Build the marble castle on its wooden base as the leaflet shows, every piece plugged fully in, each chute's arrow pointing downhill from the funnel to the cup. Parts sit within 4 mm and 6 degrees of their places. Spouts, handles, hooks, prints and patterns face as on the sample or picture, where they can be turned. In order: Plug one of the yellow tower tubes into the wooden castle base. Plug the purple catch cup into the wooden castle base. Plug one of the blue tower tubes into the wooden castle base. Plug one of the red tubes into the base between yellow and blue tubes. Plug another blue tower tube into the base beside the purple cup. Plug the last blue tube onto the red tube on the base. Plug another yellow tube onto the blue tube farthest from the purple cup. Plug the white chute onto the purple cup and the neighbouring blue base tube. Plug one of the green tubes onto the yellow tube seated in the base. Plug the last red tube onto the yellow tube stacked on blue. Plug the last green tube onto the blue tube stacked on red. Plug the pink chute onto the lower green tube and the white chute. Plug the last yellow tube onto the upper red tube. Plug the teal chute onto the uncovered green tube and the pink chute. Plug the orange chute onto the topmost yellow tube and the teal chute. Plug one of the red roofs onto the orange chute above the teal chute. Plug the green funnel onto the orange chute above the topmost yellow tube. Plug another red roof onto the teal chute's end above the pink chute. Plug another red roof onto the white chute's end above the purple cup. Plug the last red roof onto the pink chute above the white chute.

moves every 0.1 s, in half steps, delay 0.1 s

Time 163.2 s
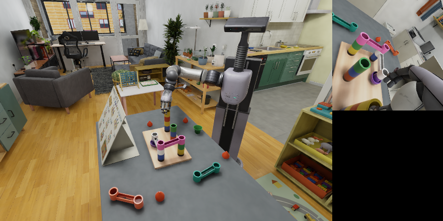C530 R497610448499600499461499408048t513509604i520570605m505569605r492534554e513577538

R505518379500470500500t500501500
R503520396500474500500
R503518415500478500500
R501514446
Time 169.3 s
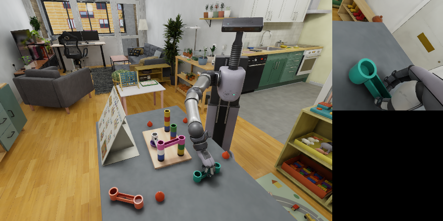C530 R542648373500600500545500410017t513525604i520555605m506555605r492534551e540594461

hold
R499478491r500501498
R499448491500502500500e449464531
R503408497500510500500e435438542
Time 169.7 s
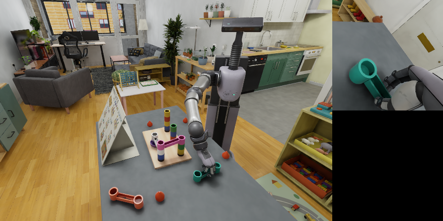C530 R542647373500600500545500411017t513525604i520555605m505555605r492534548e540593461

R507384504500520500500e430420552
R513370513502530501500r499501499e430406563
R514368520503536499500
R518368521501540498500
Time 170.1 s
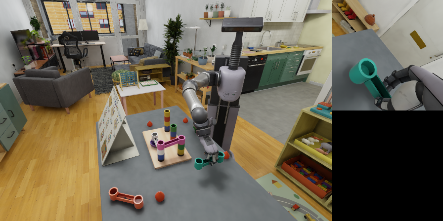C530 R544625376500600500532500405017t513525604i520555605m505555605r491536547e532579466

R518368521501544498500
R520368523500546500500e472408558
R520366523502548501500e483412556
R520366523500548500500e491418552
